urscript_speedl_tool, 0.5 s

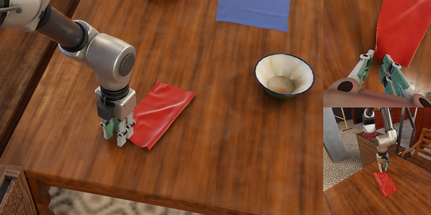R -96 1004 813, 0 100 0, 83 0 -56, 28. Camera 1789, 1 75 66, 100 -1 0

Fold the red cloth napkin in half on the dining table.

speedl(in_tool([0.000, -0.052, 0.004, 0.00, 0.00, 0.00]), a=5)
rq_move(192)
